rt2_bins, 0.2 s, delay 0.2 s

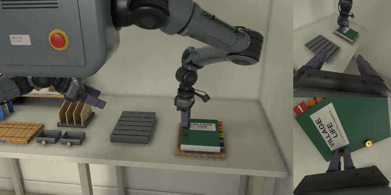R 406 -322 58, 0 0 -100, -97 25 0, 15. L 224 -16 238, 39 -73 -56, -88 -47 0, 94. Base. Camera -711 -369 673, 90 17 -41, 17 -98 -4

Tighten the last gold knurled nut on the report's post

0 128 128 128 128 128 50 228 128 128 128 128 128 128 0 128 128 128
